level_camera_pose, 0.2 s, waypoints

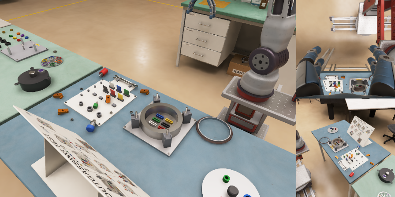R 309 362 1199, 0 100 -1, 81 0 -58, 123, tips 18 -70 147, 18 69 147, -18 69 147, -18 -69 147. Base. Camera 665, 2 64 77, 100 -2 0
R577591550500600499581500442123t500500500i500500500m500500500r500500500 B500500500

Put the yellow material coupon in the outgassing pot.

R570591542499600497585500448106t500510500i500490500m500490500r500510500
